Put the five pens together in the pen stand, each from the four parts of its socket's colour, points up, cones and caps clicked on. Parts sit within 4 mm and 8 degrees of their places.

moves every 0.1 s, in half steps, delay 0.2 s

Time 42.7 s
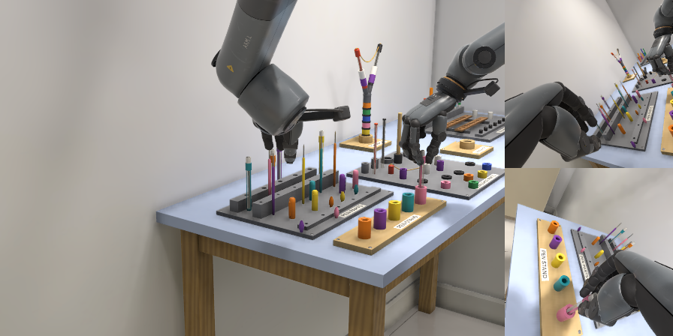C515 R587595599500600501402501479007t516535624i524558624m506559625r487541559e678491592 L512568523510586550508550414014t517468624i525438624m506438625r486437621e518479417

Rt500497500i500503500m500503500
Rt500493500i501507500m500506500r500499503
Rt501495500i500505500m500504500r500499505
Rr500499505
R499496498r500500504
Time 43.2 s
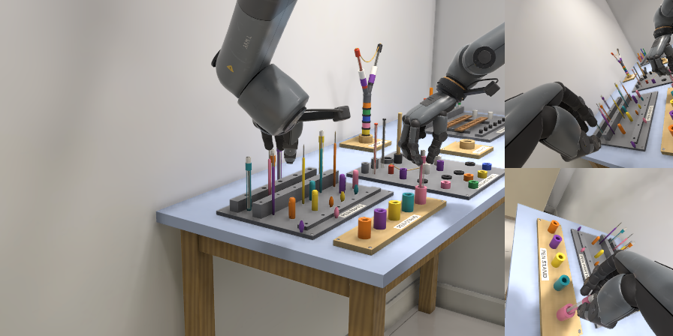C515 R588595599500600501402501479017t516530624i525563624m506564625r487541561e678491592 L512568524510586550508550414014t517468624i525438624m506438625r486437621e518479417

R499476498
R500454500r500500502
R496448499
R485450499
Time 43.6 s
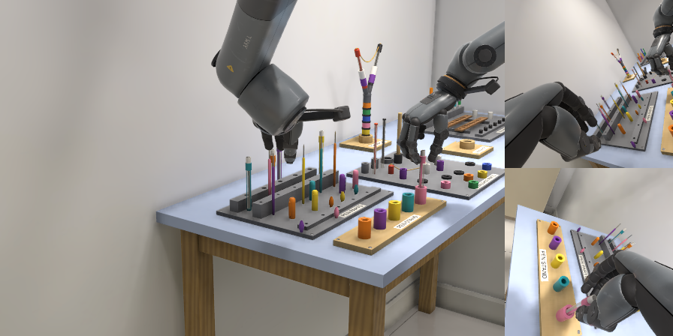C515 R587591599500600501402500479020t517529624i525565624m506565625r487540566e680488593 L512568524510586550508550414014t517468624i525438624m506438625r486437621e518479417

R457460497500502500500
R429472495
R408482494500504500500
R397490493
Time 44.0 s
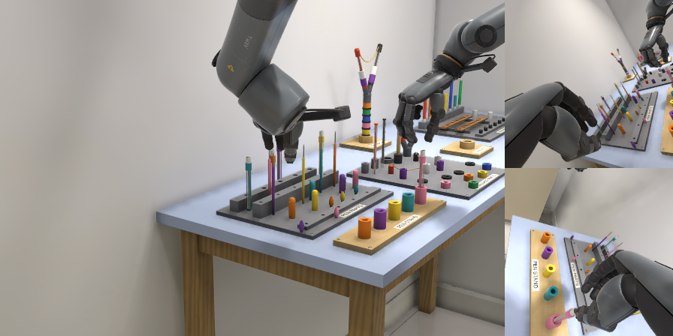C515 R579581599500600501402500480020t517528624i525565624m506565625r487540567e678488594 L513568523510586550508550414014t517468624i525438624m506438625r486437621e518479417

R394498492498504501500
R394500492
R394502492501502502500
R394504492501504502500
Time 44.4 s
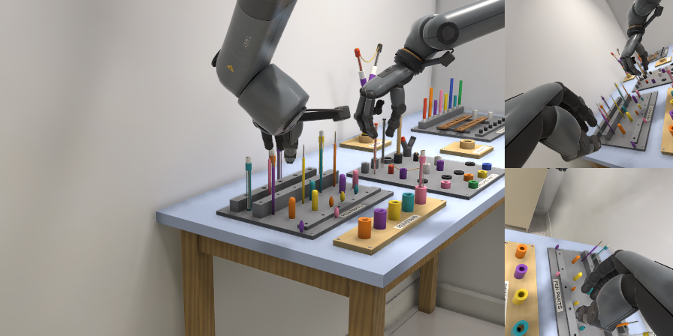C515 R559580597501600500402501483020t517528624i525565624m506565625r487540567e662502594 L512568523510586550508550414014t517468624i525438624m506438625r486437621e518479417

R394506492
R394506492500504500500
R394506492
R396506491503504501500
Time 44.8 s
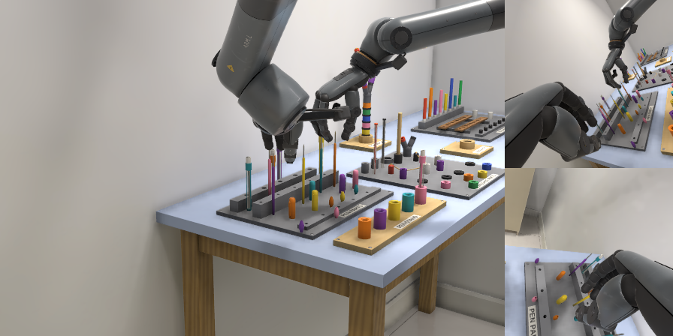C515 R535581596500600500401500485020t517528624i525565624m506565625r487540567e641509591 L512568523510586550508550414014t517468624i525438624m506438625r486437621e518479417

R396506491501504502500
R401506492501504502500
R412506494
R427504496501502502500
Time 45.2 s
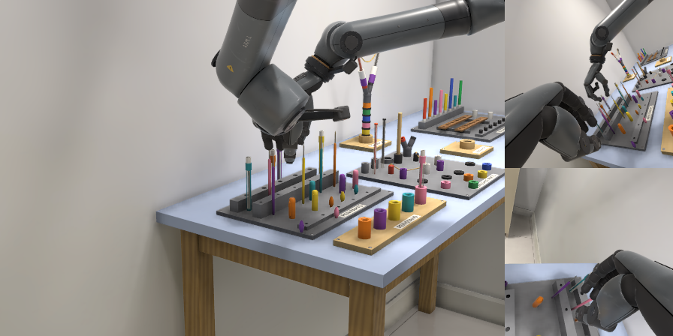C515 R512583594501600499401500487020t517528624i525565624m506565625r487540567e618510586 L512568523510586550508550414014t517468624i525438624m506438625r486437621e518479417

R448504495
R466502498
R484500501500502500500
hold
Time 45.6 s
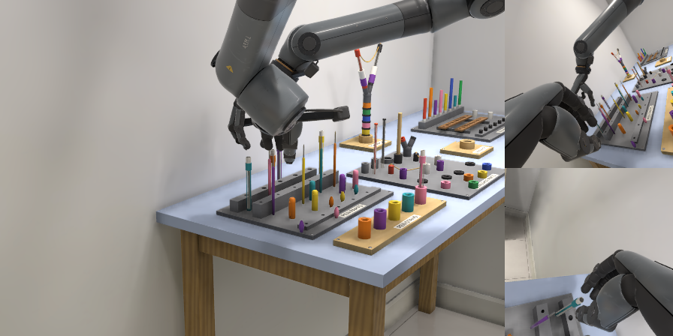C515 R498584593500600500401500488020t517528624i525565624m506565625r487540567e603507580 L512568523510586550508550414014t517468624i525438624m506438625r486437621e518479417

hold
hold
R500516500
R500530500
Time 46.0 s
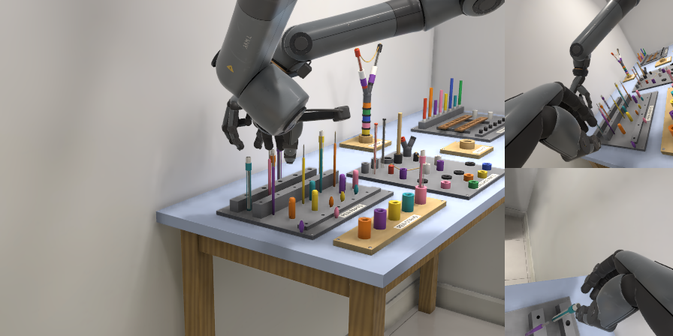C515 R496584593500600500401500489020t517528624i525565624m506565625r487540567e602507580 L512568523510586550508550414014t517468624i525438624m506438625r486437621e518479417

R500534500
R499534498t500505499i500498500m500497500
R500534500t500507499i500496500m500495500
R500530500i500496500m500495500
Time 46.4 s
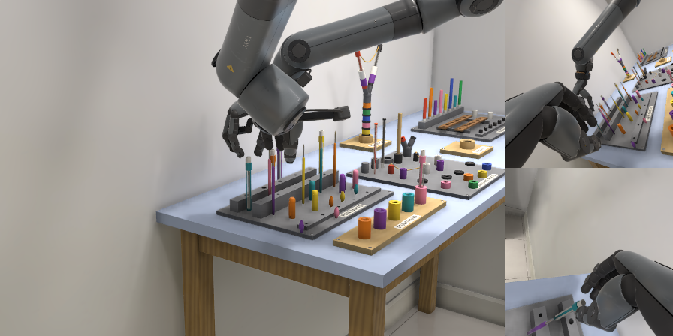C515 R496590593500600499401500489020t517529624i525565624m506565625r487540567e599507576 L512568523510586550508550414014t517468624i525438624m506438625r486437621e518479417

R502518499503500501500t500504500i500495500m500495500
Rt500503500i500495500m500495500
Rt500503500i500495500m500495500
Rt500500499i500499500m500499500
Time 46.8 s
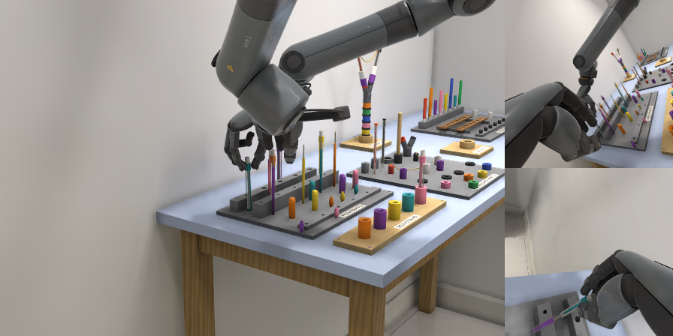C515 R496595593500600500401500489008t517535623i525560625m506559625r487540567e596507573 L512568523510586550508550414014t517468624i525438624m506438625r486437621e518479417

Rt500504498i500499499m500498498r500500499
Rt501506498r500500497
Ri500498499
R500500500r500500497
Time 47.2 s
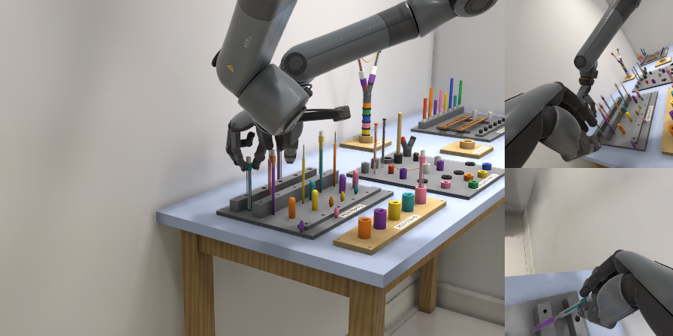C515 R497595593500600501401500489006t517535623i524558624m506557624r487540566e596507573 L512568523510586550508550414014t517468624i525438624m506438625r486437621e518479417

Rt500504499r500500497
Rr500500497
hold
Rr500501498
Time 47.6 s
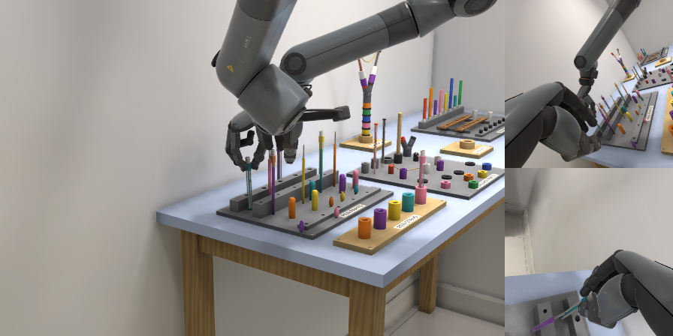C515 R497595593500600501401500489005t517536623i525558624m506557624r487540562e596507573 L512568523510586550508550414014t517468624i525438624m506438625r486437621e518479417

R500496500
R500476500
R502456499
R511448501498498501500
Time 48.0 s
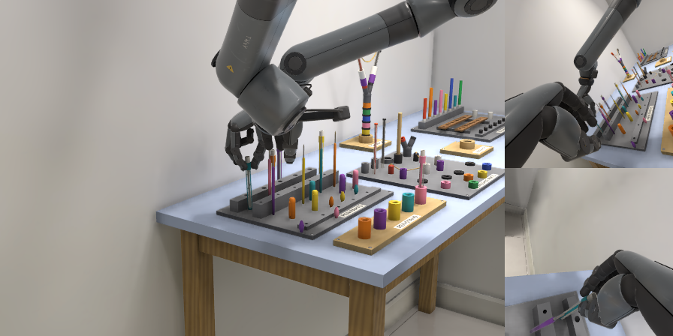C515 R496593593500600501401500489005t517536623i525558624m506557624r487541560e598507575 L512568523510586550508550414014t517468624i525438624m506438625r486437621e518479417

R527450500498496501500
R554460498500494500500
R580470495498492501500
R597480494498490501500
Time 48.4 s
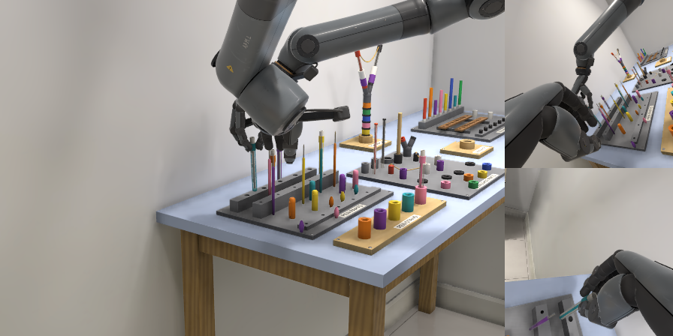C515 R502583593500600500401500486005t517536623i525558624m506557624r487541560e610510583 L512568523510586550508550414014t517468624i525438624m506438625r486437621e518479417

R606488496498490501500
R610496495497490499500
R609500493497490499500e603482528
R607502493498490501500e598474524
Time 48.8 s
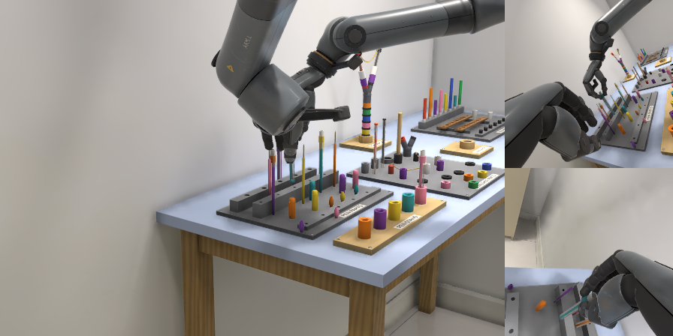C515 R525579592499600500402499480005t517536623i525558624m506557624r487541560e634511590 L512568524510586550508550414014t517468624i525438624m506438625r486437621e518479417

R609504493496488501500e595470516
R607504493496488499500
R606506496497490499500
R606506496498490501500
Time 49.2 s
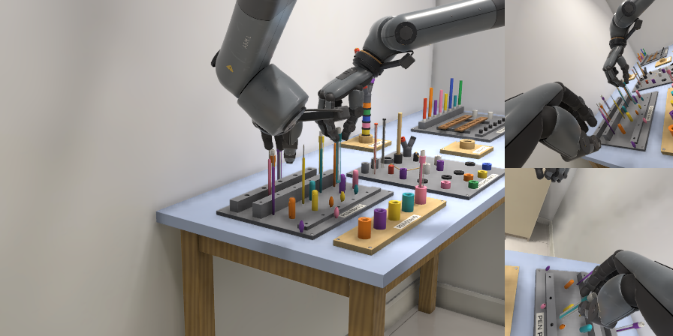C515 R548579590498600498404498472005t517536623i525558624m506557624r487541560e656504593 L512568523510586550508550414014t517468624i525438624m506438625r486437621e518479417

R601506495498490501500
R591508494497492499500
R574508495497494499500
R552508498500494500500
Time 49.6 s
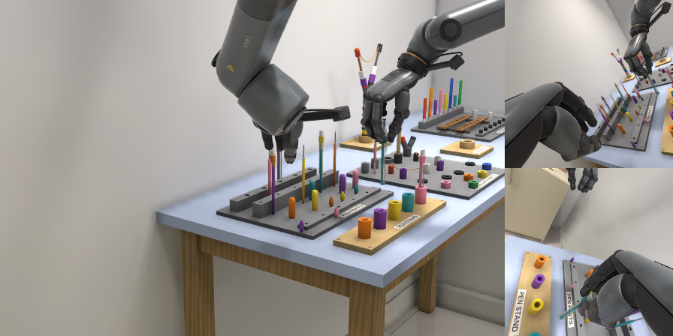C515 R570581588498600497406497465005t517536623i525558624m506557624r487541560e672493595 L512568523510586550508550414014t517468624i525438624m506438625r486437621e518479417

R534508500500496500500
R516506499
R506502498t502504499i500497499
hold
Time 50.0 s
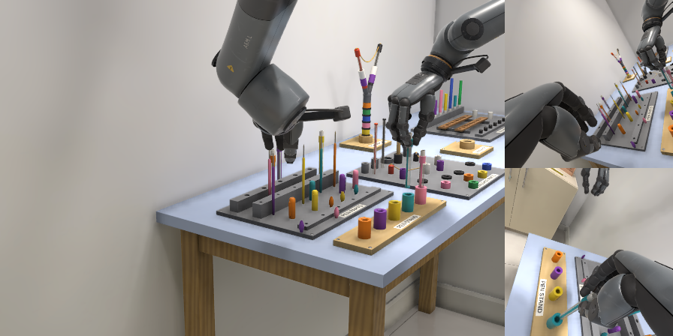C515 R578582588498600497407497463005t517536623i525558624m506557624r487541560e676488595 L512568523510586550508550414014t517468624i525438624m506438625r486437621e518479417

hold
R500510500t500502500i500498500m500499500
R500522500501500502500r500500501
R500522500
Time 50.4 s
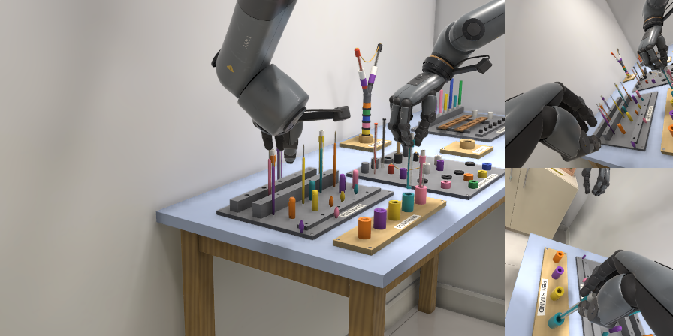C515 R578583588498600496407497463005t517536623i525558624m506557624r487541560e676488595 L512568523510586550508550414014t517468624i525438624m506438625r486437621e518479417

R500516500
R501518502
R500522500
R499526498
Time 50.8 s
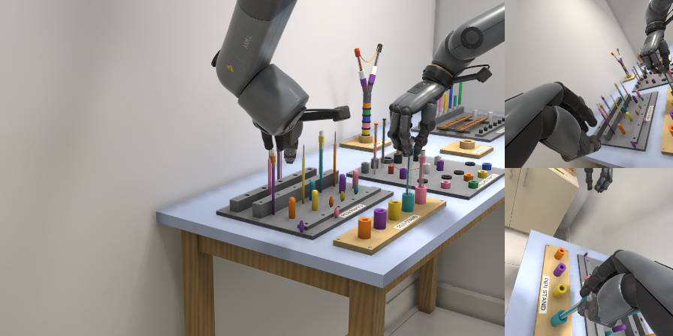C515 R578588588497600497407496463005t517536623i524558625m506557625r487541561e675491594 L512568523510586550508550414014t517468624i525438624m506438625r486437621e518479417

R500530500
R500524500
R500516500
hold
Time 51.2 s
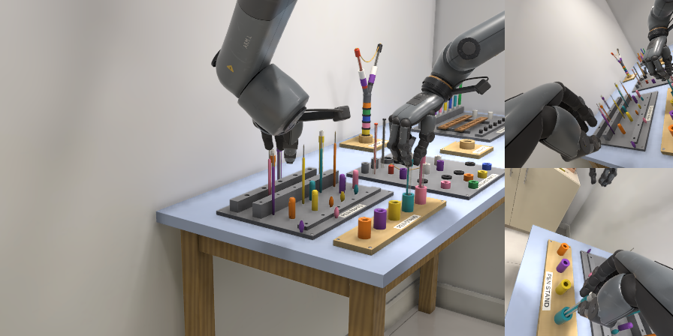C515 R578593588497600497407496463005t517536623i524558625m506557625r487541561e673495593 L512568523510586550508550414014t517468624i525438624m506438625r486437621e518479417

hold
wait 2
R501502502i500499499
R501504502t500501500i500499500m500499500
R500502500t500499500i500501500m500501500
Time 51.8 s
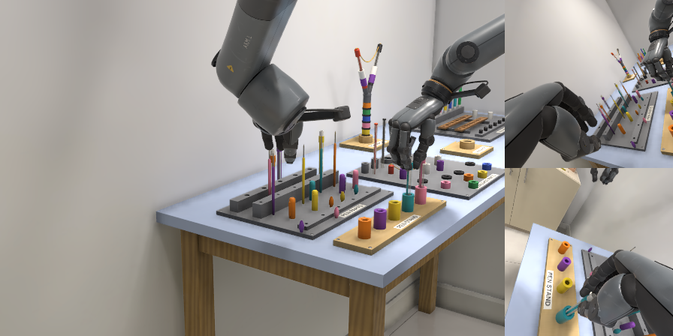C515 R578594588497600497407496463005t517536623i524558625m506557625r487541561e673495593 L512568523510586550508550414014t517468624i525438624m506438625r486437621e518479417

Rt500498500i500502500m500502500
R502500499t500498500i500502500m500503500
Rt500497500i500503500m500503500
Rt500494500i501506500m500506500r500500502
